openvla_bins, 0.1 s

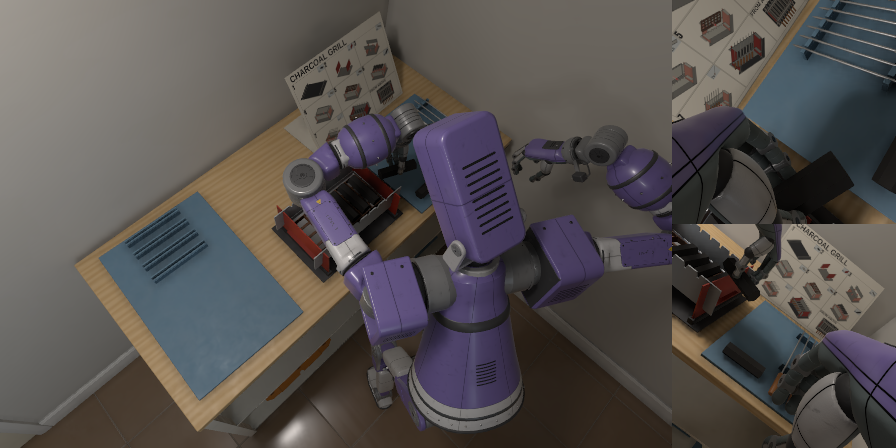R 505 -134 1168, -1 46 89, -75 -59 30, 28, tips 15 25 124, 23 69 125, 6 68 125, -10 40 66. L 176 -167 1267, 12 75 65, 32 59 -74, 26, tips 15 -26 124, 23 -67 126, 6 -67 126, -10 -42 58. Base. Camera 1222, 1 -46 -89

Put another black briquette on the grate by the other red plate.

128 128 128 128 128 128 74 128 128 128 128 128 128 128 128 128 128 128 128 117 135 124 128 134 141 31 128 128 128 128 128 128 128 128 128 128 128 128 128 128 128
